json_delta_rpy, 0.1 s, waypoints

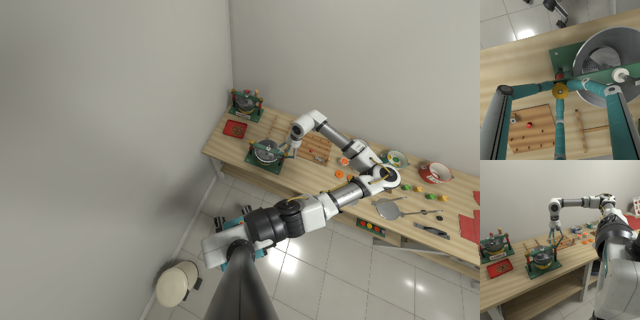R 365 -435 992, 0 0 -100, 100 7 0, 26, tips 0 -19 200, 18 10 200, -17 10 200. Camera 47 -30 1891, 38 -12 -92, -32 -95 -1

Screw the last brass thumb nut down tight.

{"arm": {"position": {"x": 0.3, "y": 0.1, "z": 0.6}, "rotation": {"roll": 0.0, "pitch": 0.1, "yaw": -55.1}, "grip": 0.05, "thumb": {"thumb_x": 0.0, "thumb_y": 10.2, "thumb_z": -4.0}, "index": {"index_x": -15.7, "index_y": -8.3, "index_z": -5.1}, "middle": {"middle_x": 12.3, "middle_y": -7.6, "middle_z": -5.1}}}
